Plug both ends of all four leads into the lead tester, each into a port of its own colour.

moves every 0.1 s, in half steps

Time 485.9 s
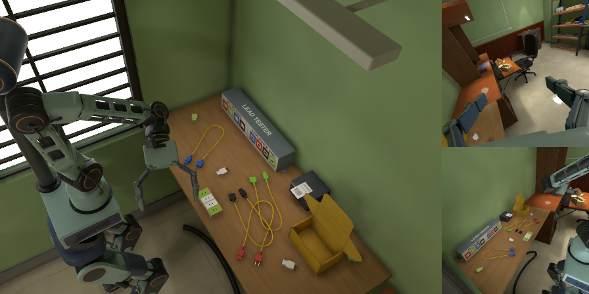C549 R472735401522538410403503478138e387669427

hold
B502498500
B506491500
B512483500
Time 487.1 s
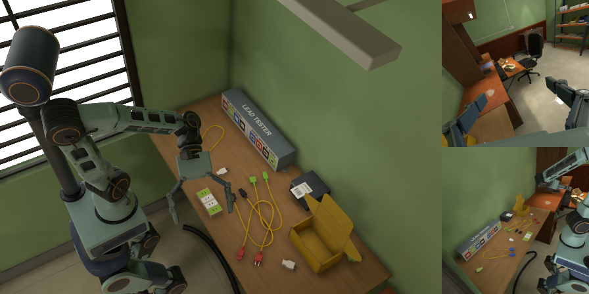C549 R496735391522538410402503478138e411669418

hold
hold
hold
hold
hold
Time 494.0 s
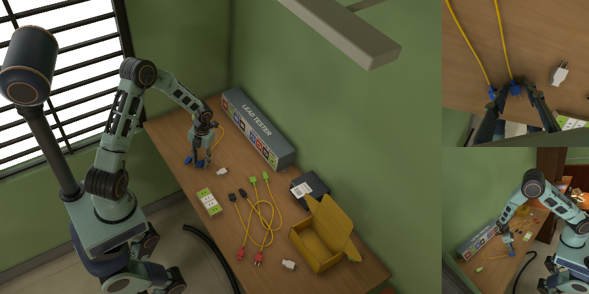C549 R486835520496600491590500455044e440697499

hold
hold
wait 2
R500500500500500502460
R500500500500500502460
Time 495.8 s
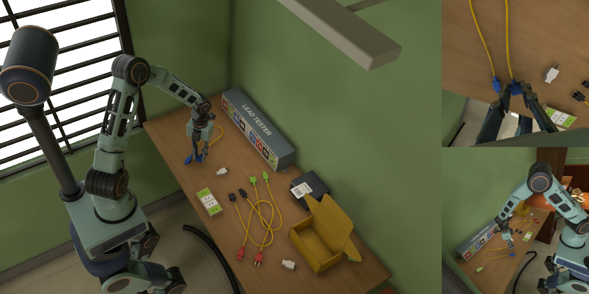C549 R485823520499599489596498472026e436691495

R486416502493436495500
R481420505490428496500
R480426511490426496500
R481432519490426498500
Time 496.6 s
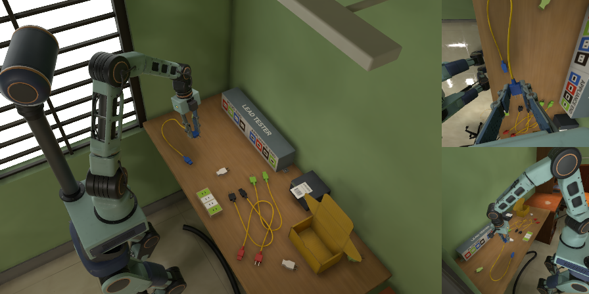C549 R479796531516598486566500575026e425679480

R515496559495426507500
R522508562497426508500
R526518563499426508500
R533526560500424510500
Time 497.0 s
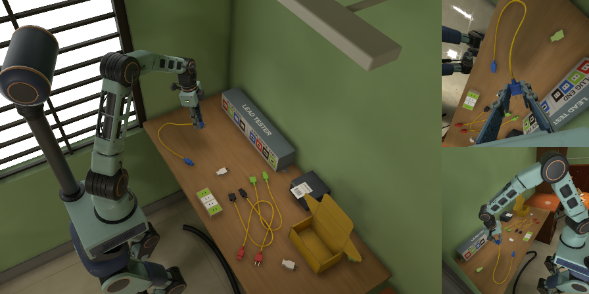C549 R484798544516598492516505599026e431683485

R539532559502424511500
R545540562504426511500
R549548563507430509500
R555556564507442507500
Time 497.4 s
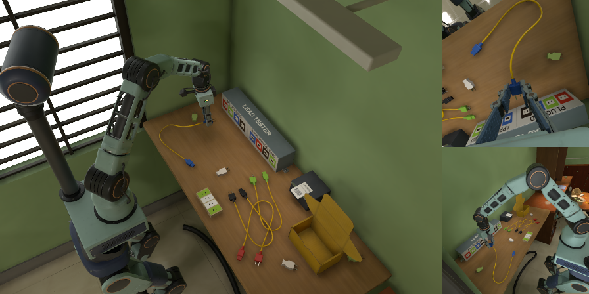C549 R494808558510599501462503593026e445692492

R557560562505458505500
R556562554504476503500
R553558545
R545550536
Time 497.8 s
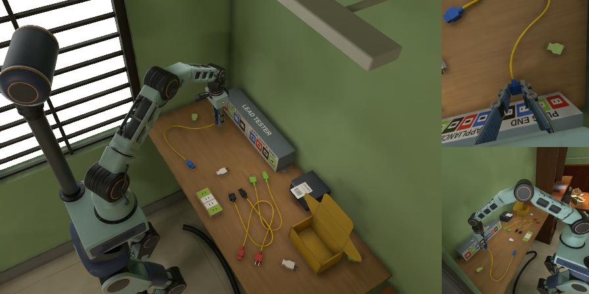C549 R506821569507600504448500586026e457708500

R534540526502500500500
R522526516
R511516508
R506508503
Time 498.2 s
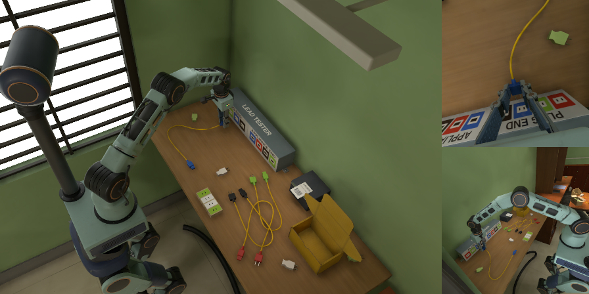C549 R510826572507600505448500585026e461717503

R504502501500500498500
hold
hold
hold
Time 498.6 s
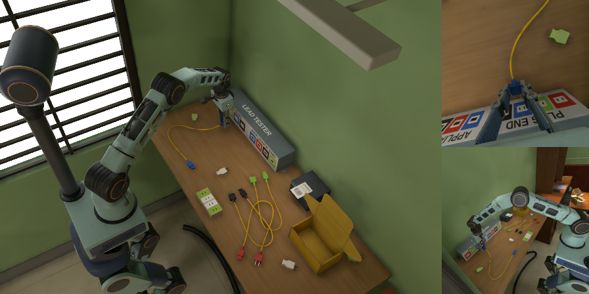C549 R511826572508600505448500585026e461717503

R507500505
R515498508
R518500511
R516500511502500498500
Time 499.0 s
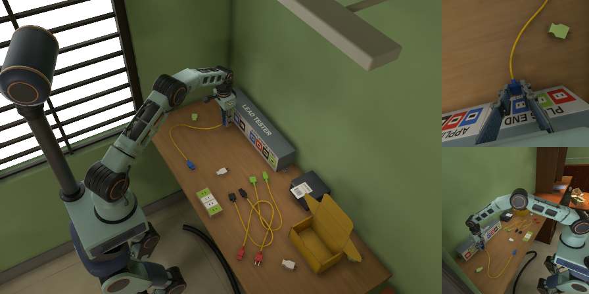C549 R514826574508600505448500585026e463720504

R516498511
R516498511500500498500
R515500508
R511500508
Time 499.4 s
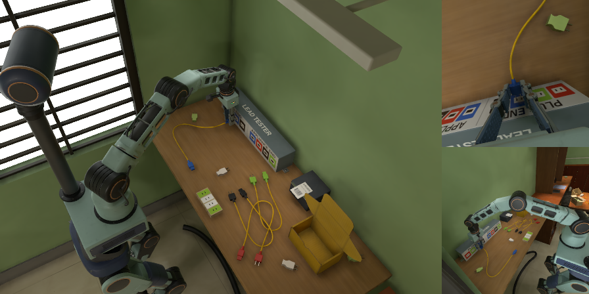C549 R517826576509599505448500586026e464723505

R509500506
R509500506
R509498506502502498500
R512498504
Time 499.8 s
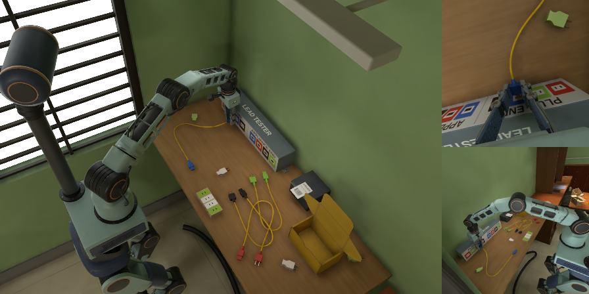C549 R518826577509599506449500586026e465725506

hold
hold
hold
R510496504501500496500
R513496506
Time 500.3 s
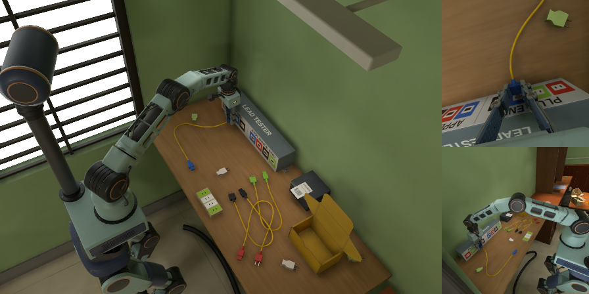C549 R519826577509599505449500586026e465726506

R519496509503500494500
R519496509
R519494507
R523494510505502495500
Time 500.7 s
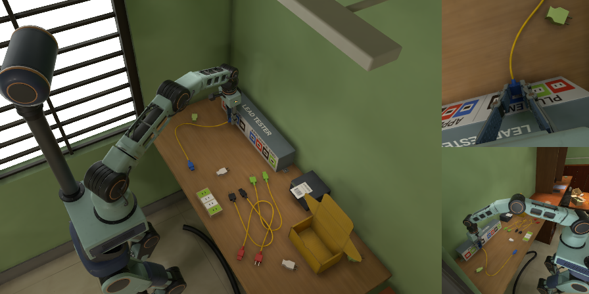C549 R520826577509599505448500586026e465728506

R527492510505502493500
R531492511
R534492514506500491500
R534490514
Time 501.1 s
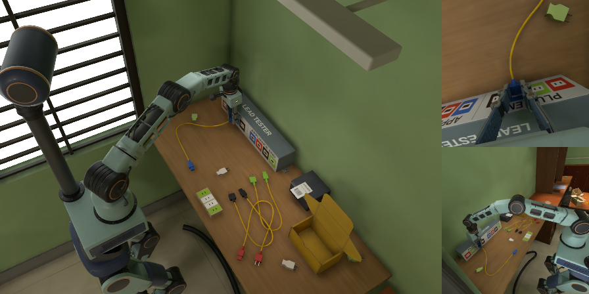C549 R521826578510599506448500586026e466729506

R536490514506502491500
R540488515508502489500
R544488517508502487500
R550488518
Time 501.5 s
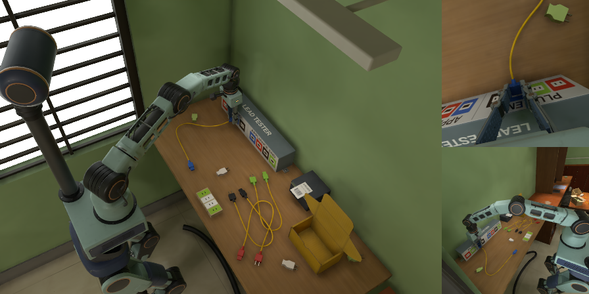C549 R521826578509599505448500586026e466730507

R553486521510502485500
R504506503500500500500
hold
hold
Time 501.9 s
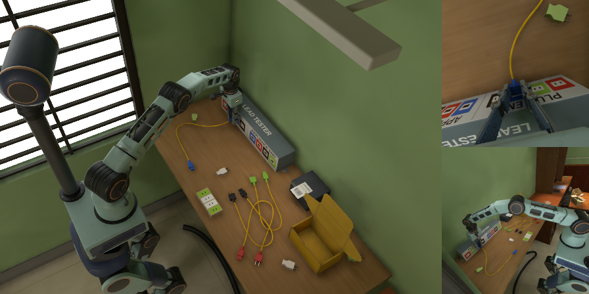C549 R521826578509599505449500586026e466729507

hold
hold
hold
R502502502
hold
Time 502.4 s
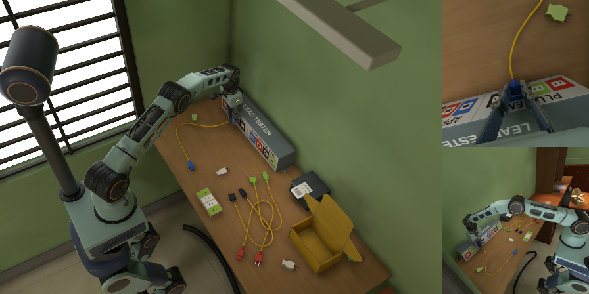C549 R521826578509599505449500586026e466729506

hold
hold
R500500500
hold
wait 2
